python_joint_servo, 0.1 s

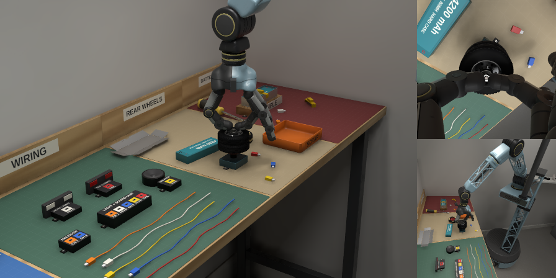R joints -85 49 -20 99 26 37 150, 286 651 99, 0 0 -100, -17 -99 0, 3, tips 0 -14 158, 30 95 176, 0 12 160, -30 96 176. Torso joints 636. Base. Camera -1209 875 712, 92 -10 -39, -11 -99 -2
arm.servo_j([-1.491, 0.856, -0.353, 1.726, 0.454, 0.642, 2.620])
arm.gripper.move(0.003)
arm.move_thumb(0.000, -0.014, 0.158)
arm.move_index(0.030, 0.095, 0.176)
arm.move_middle(0.000, 0.012, 0.160)
arm.move_ring(-0.030, 0.096, 0.176)
torso.move(0.636)
base.move(0.000, 0.000, 0.000)

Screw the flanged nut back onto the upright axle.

arm.servo_j([-1.496, 0.859, -0.357, 1.721, 0.447, 0.648, 2.622])
arm.gripper.move(0.000)
arm.move_thumb(0.000, -0.010, 0.155)
arm.move_middle(0.000, 0.004, 0.156)
arm.move_ring(-0.030, 0.095, 0.176)
